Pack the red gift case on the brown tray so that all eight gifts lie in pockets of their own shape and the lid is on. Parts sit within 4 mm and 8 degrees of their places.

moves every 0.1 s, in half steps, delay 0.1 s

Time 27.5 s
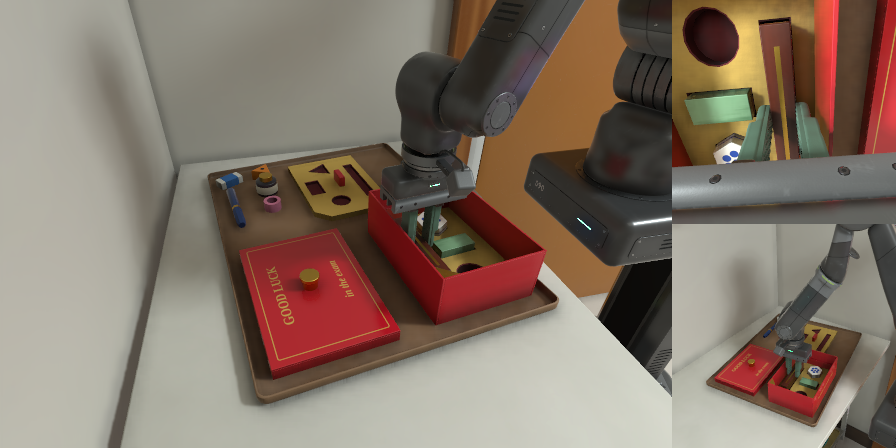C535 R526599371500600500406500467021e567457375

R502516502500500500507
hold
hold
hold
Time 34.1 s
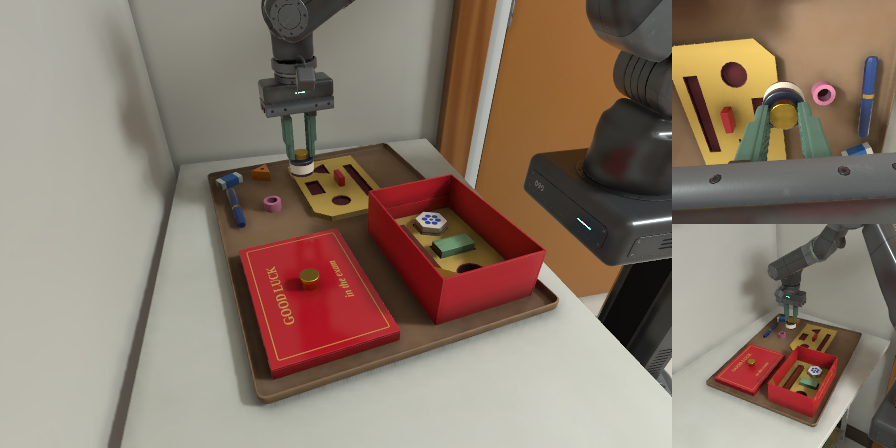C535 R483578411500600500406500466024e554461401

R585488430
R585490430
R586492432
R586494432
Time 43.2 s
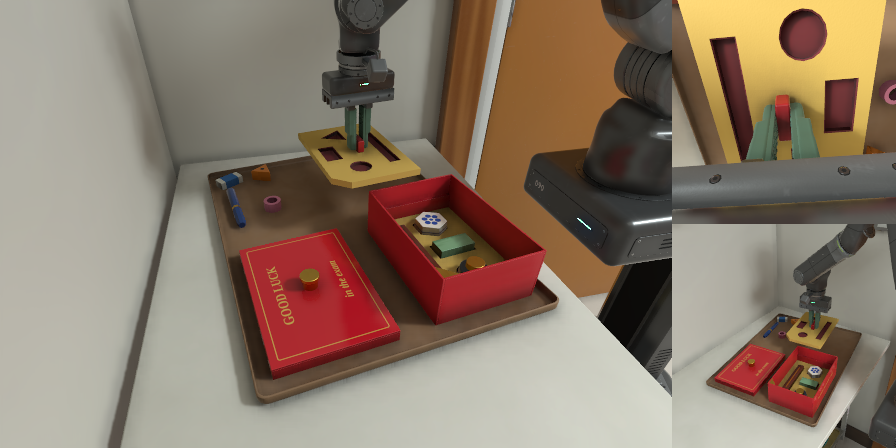C535 R507578418500600500406500465011e567452405

R561492418
R561498418500502500500
R559500418
R561504418
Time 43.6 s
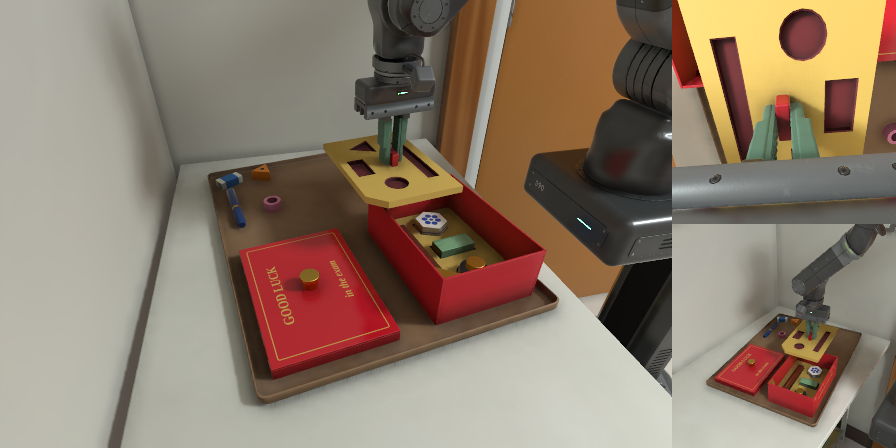C535 R520577400500600500406500466011e577446397

R561506418
R559508420
R557508424
R546508439
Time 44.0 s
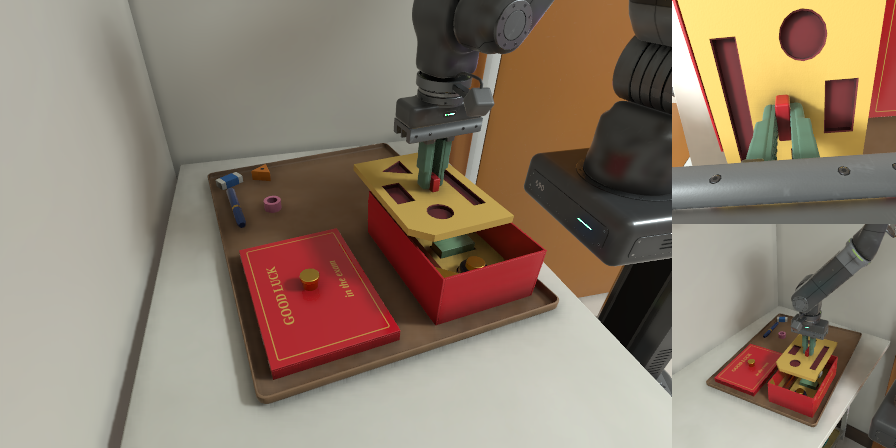C535 R533578382500600501406500466011e585444390

R531504456
R515502479
R504500494
hold
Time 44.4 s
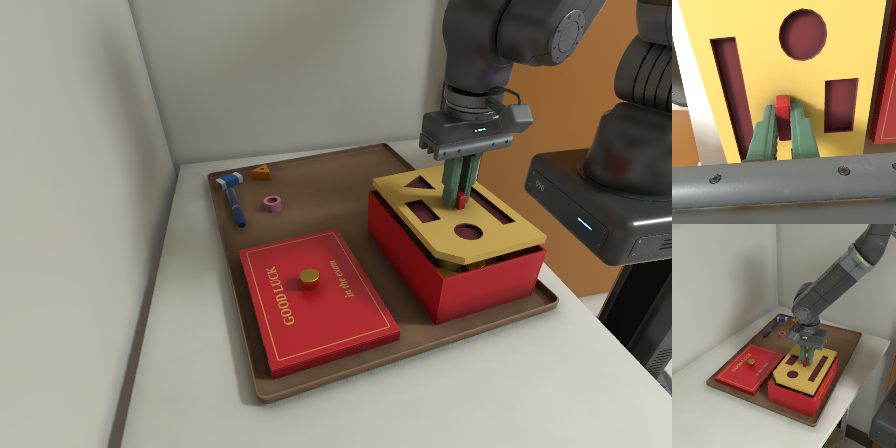C535 R538579374500600500406500466011e589444385

hold
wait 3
R500500504
hold
hold
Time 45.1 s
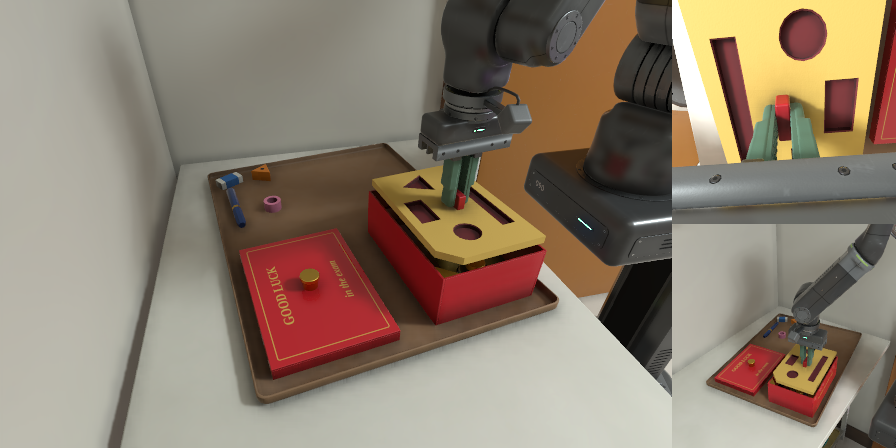C535 R538580374500600500406500466011e588444385

R502498500
hold
R502504500
R502514500
R502520500
R500520502
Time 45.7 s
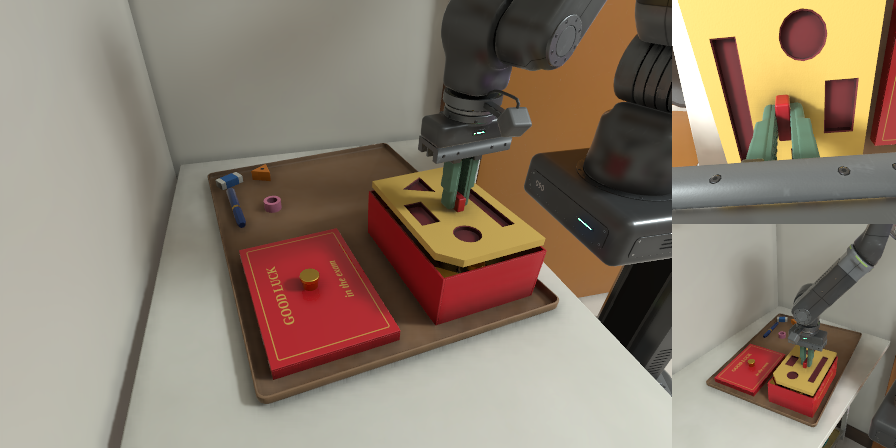C535 R538581374500600500406500466011e587444385

R500524502
R502532502
R502534500
R502528500
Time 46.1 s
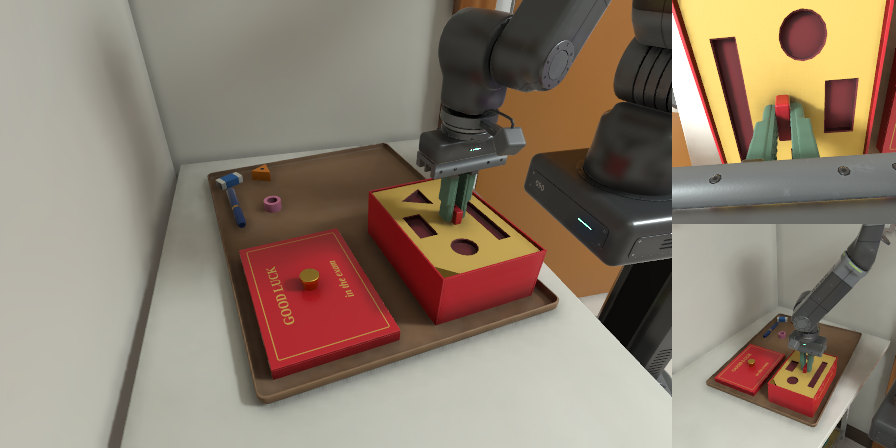C535 R538587374500600500406500466011e582447382

R502518502500500500510
R502508502500500500508
hold
hold
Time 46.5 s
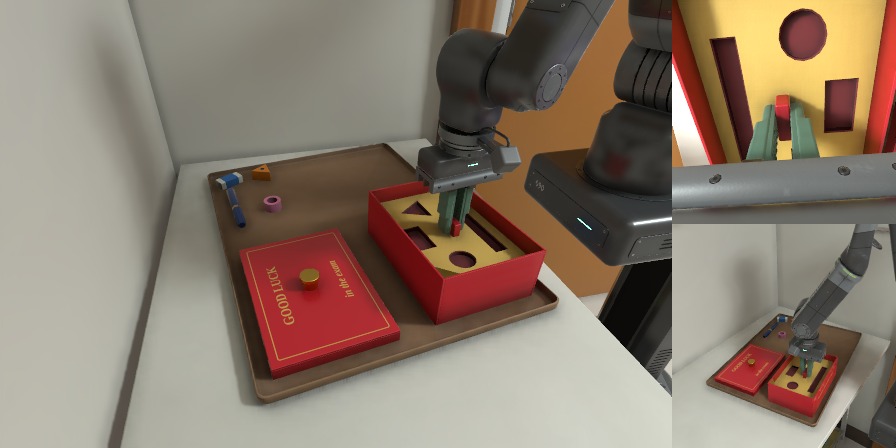C535 R538591374500600500406500466011e578449379

hold
hold
hold
hold
R500474500
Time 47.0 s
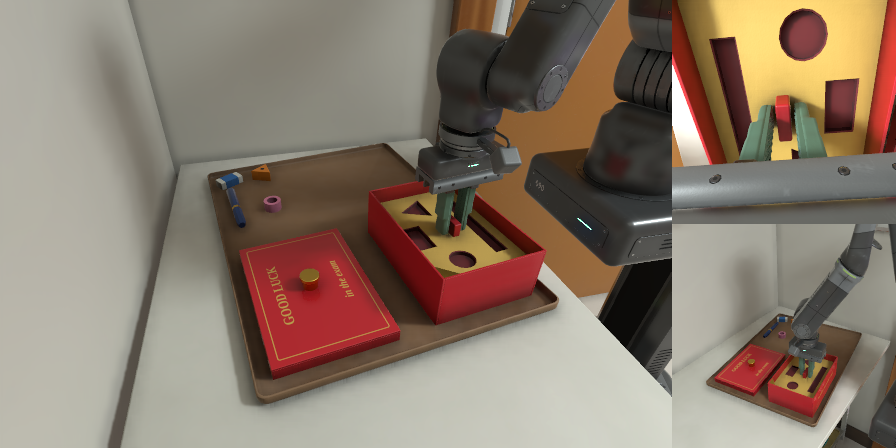C535 R538591374500600500406500466019e578449379

R500450502
R498442504
R488448507500500500513
R459466519
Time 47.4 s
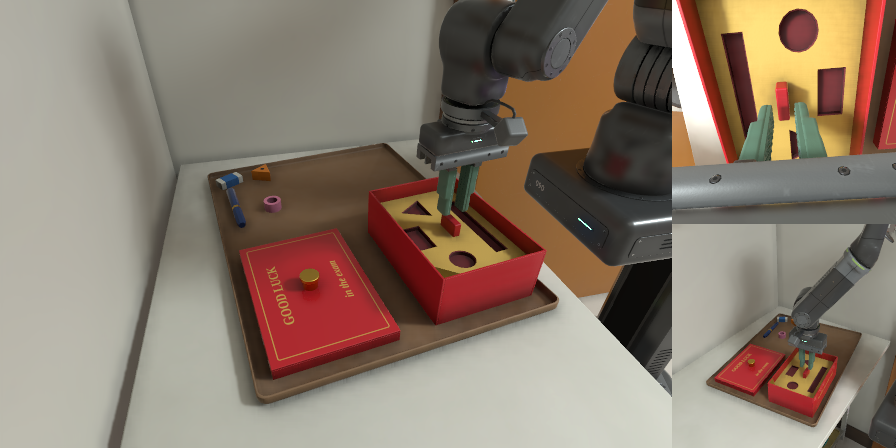C535 R538582374500600500406500466019e585445384

R430486531
R411502540
R403510543
R403514545
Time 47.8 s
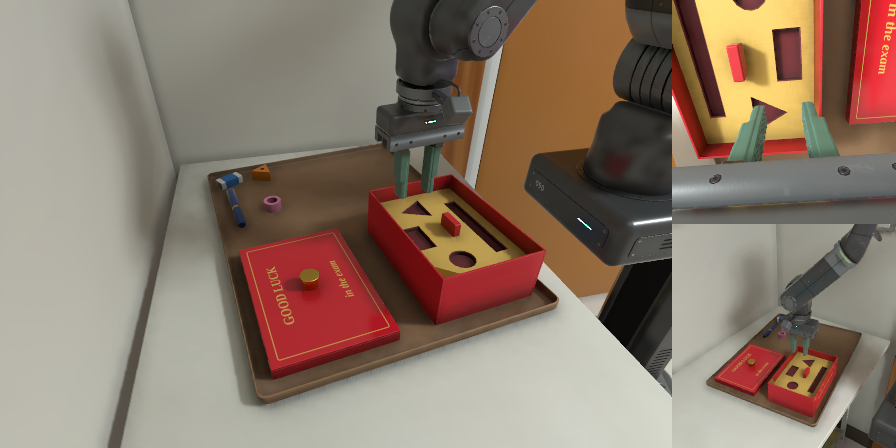C535 R522579381500600500406500466032e580447387

R405514545500498502500
R405514545
R403516543
R405516543
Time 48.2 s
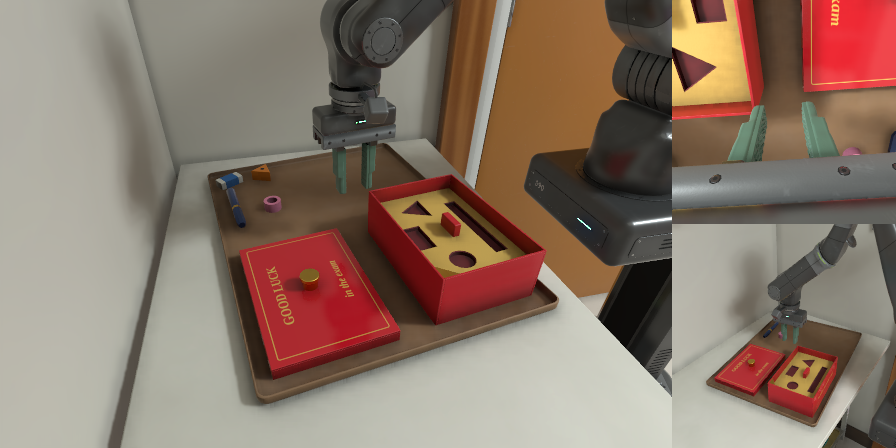C535 R497583392500600500406500465032e561457391

R405516543
R405518543
R405518543500498500500
R405518543
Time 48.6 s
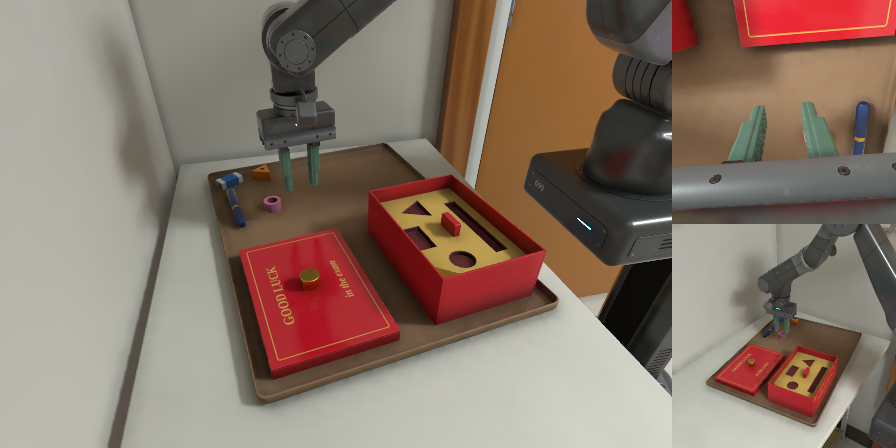C535 R476587401501600500406500465032e546469395

R405518543
R407520542
R411518540
R426514533
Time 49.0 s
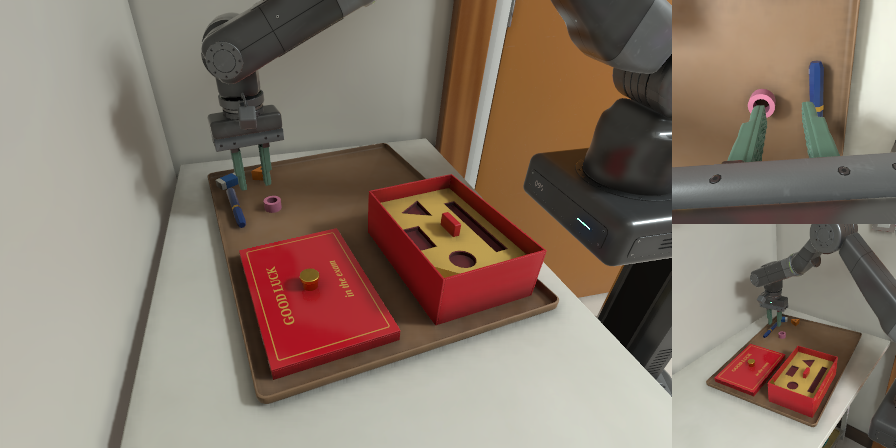C535 R458591410501600500407501465032e536480399

R449508523
R475502512
hold
hold
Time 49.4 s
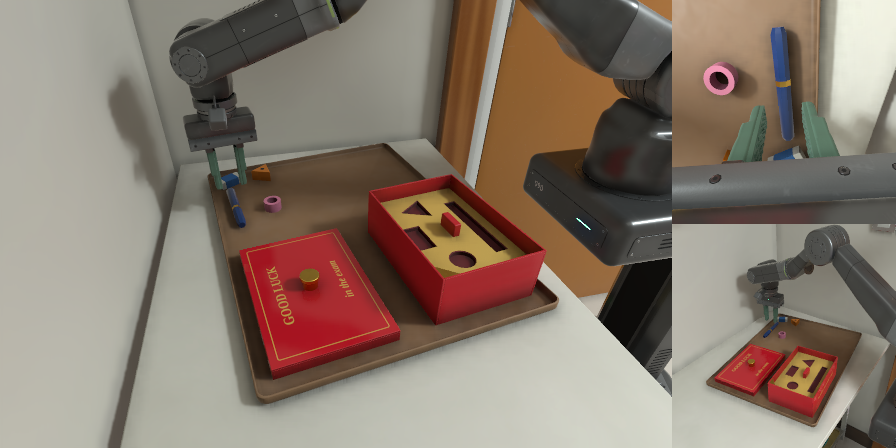C535 R448593414501600500406500465032e529491402

hold
hold
R502500500
hold
hold
R502498498
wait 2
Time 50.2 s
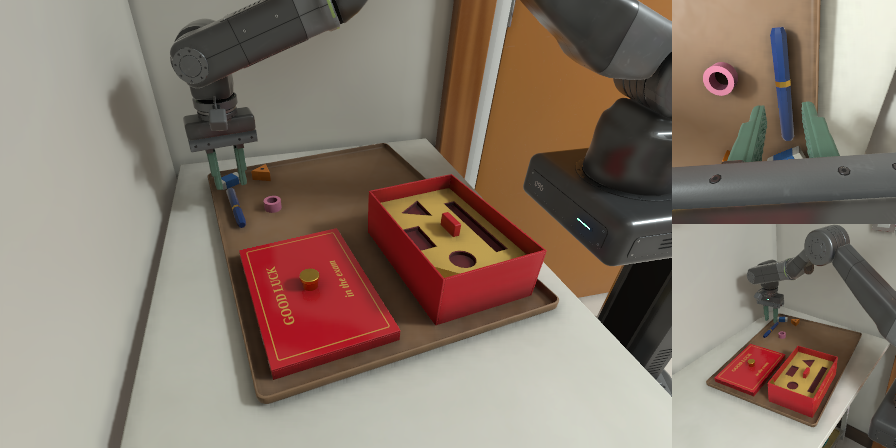C535 R448593414500600500406500465032e529491402

hold
R502524500
R502548502
R502554502
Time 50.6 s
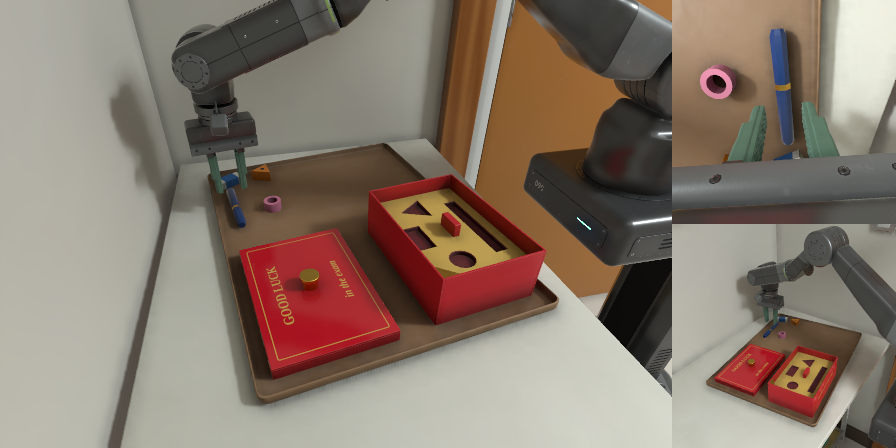C535 R448597414500600500407500465032e529492402

R502542500
R502524498
hold
R502498500
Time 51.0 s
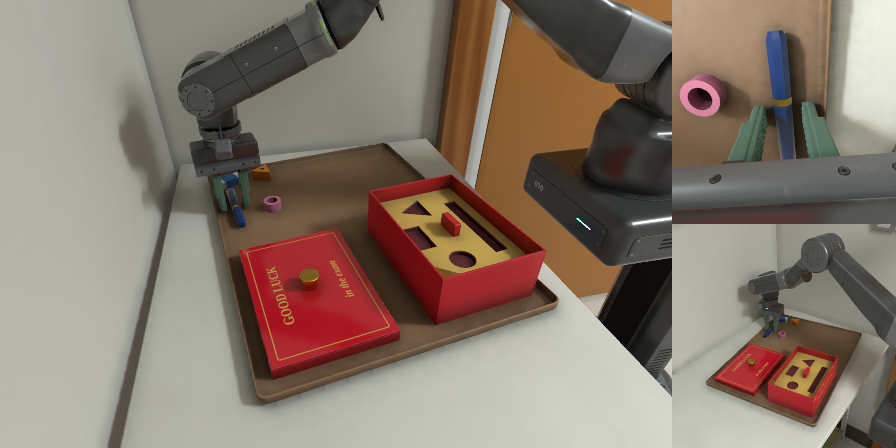C535 R448605414500600500407500465032e526497402

R502498500500500502476
hold
R502498500500500500500
hold
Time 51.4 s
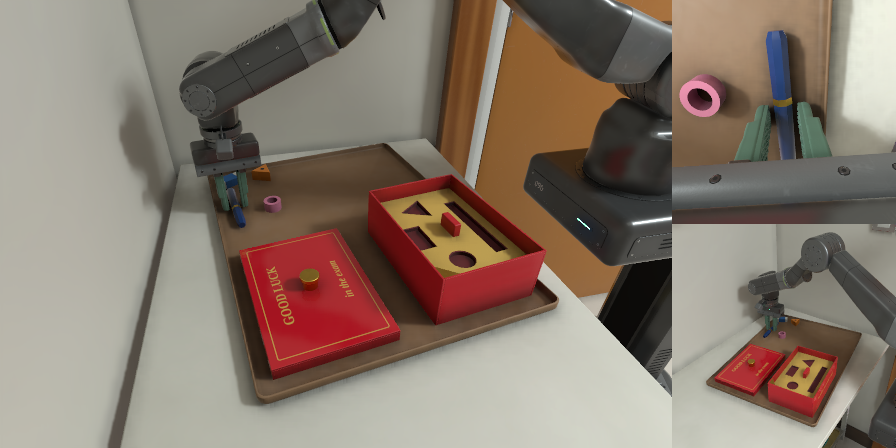C535 R448605414500600500407500465015e526497402

hold
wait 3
R502474500
R508450497
R527434490
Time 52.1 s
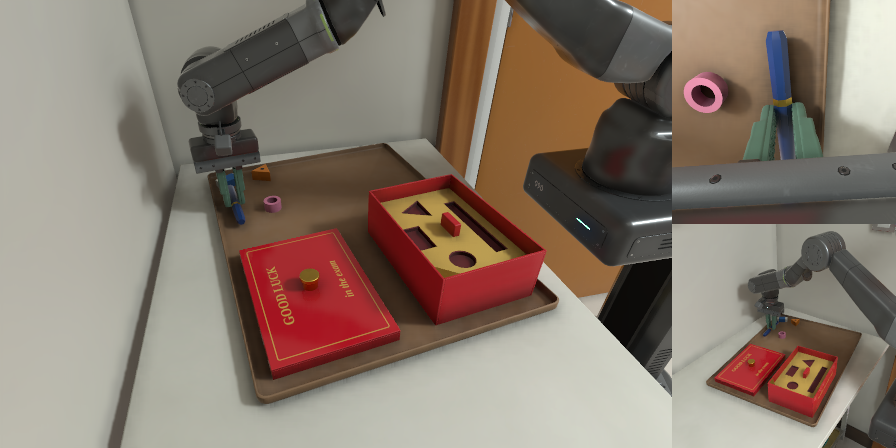C535 R448600414500600500406500465014e528494402

R551432483
R572438475
R590452468
R598466465
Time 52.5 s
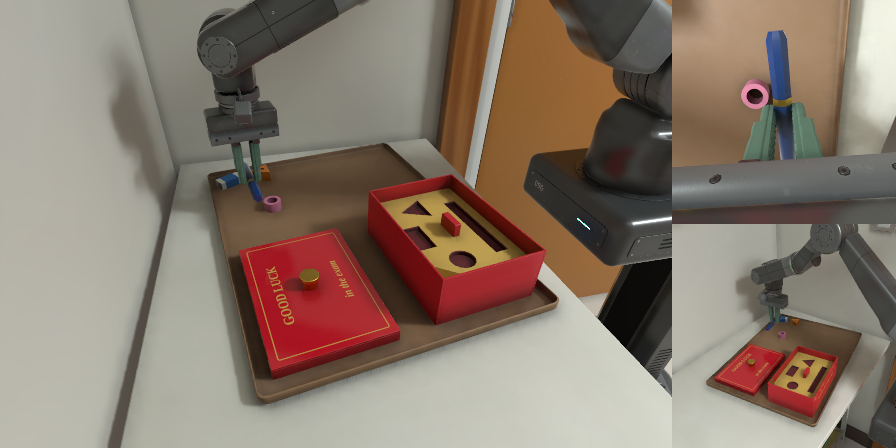C535 R463587409499600500406499465014e540476399

R600474465
R602480465
R604484465500502498500
R604488463
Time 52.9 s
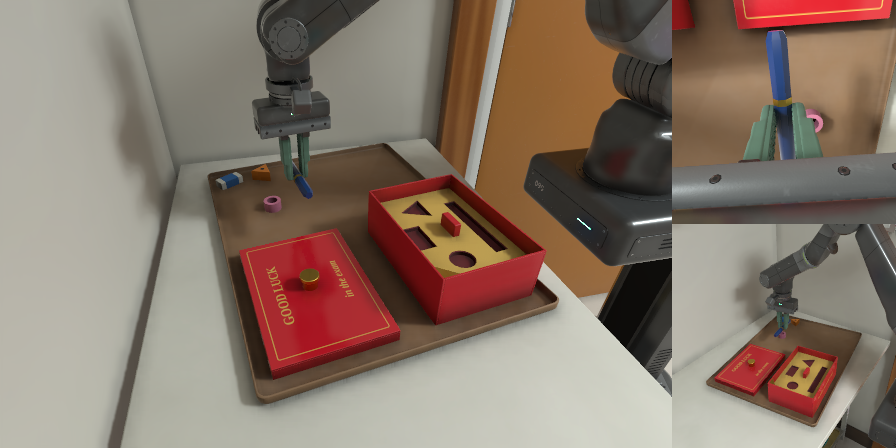C535 R482583402499600500406499465014e550465396

R602492463
R602494465
R602494465
R602496465
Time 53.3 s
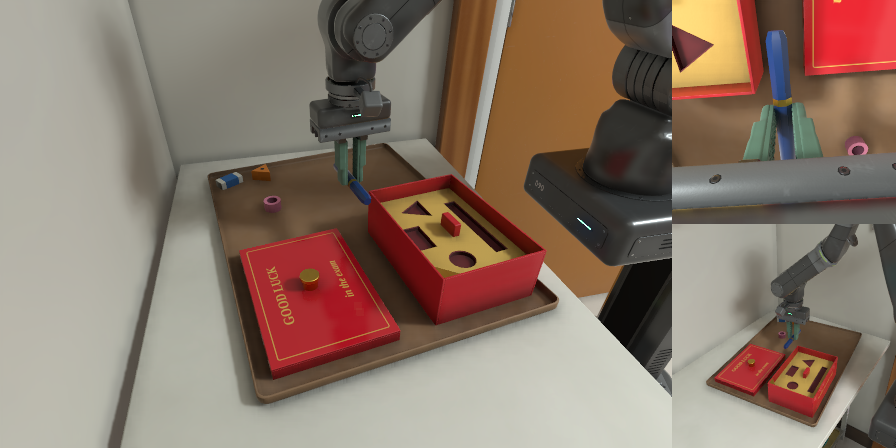C535 R507582393500600500406500465014e568452392

R604498465
R604498465500502500500
R602498465
R602498465
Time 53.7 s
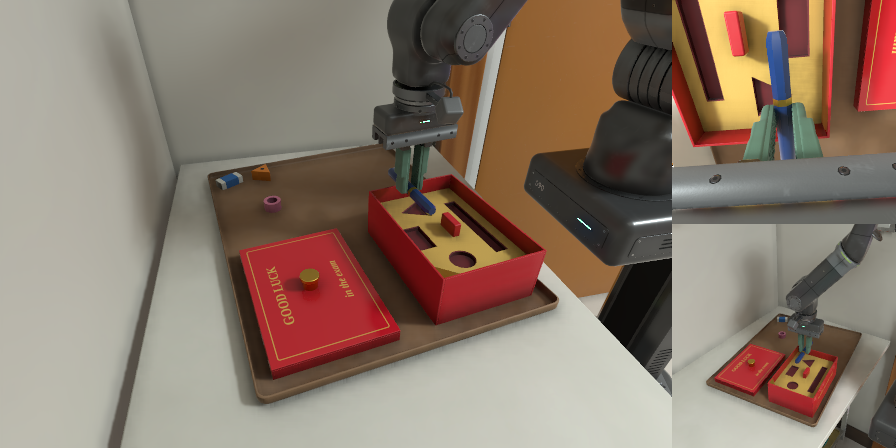C535 R530581385499600500406500466014e581446389

R598498465
R580498472
R557500482
R529500490
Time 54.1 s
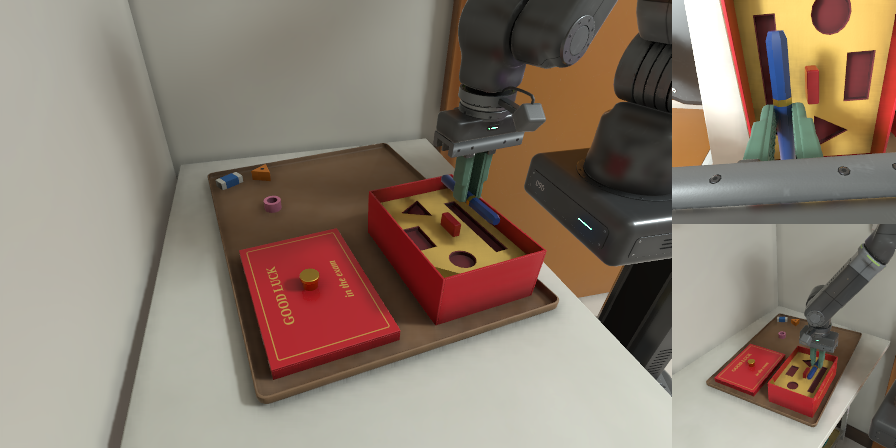C535 R547581379499600500406500466014e592442387

hold
hold
hold
hold
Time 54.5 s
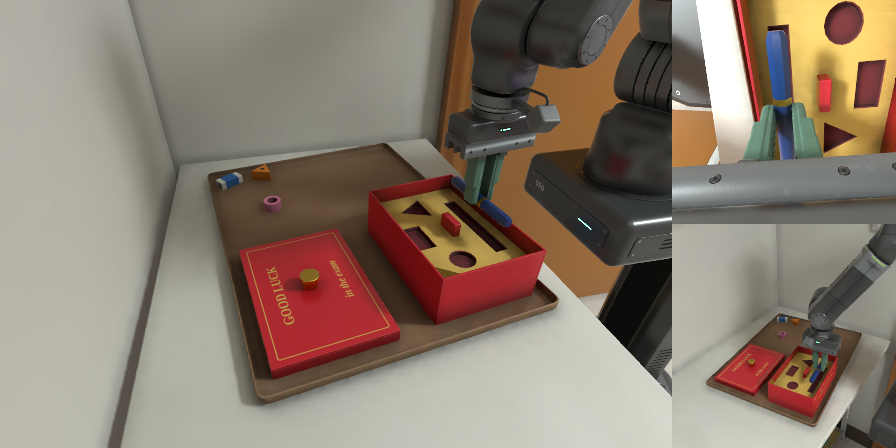C535 R548581378500600500406500466014e593442387

hold
R500516502
R500532500
R500538500
R502536500
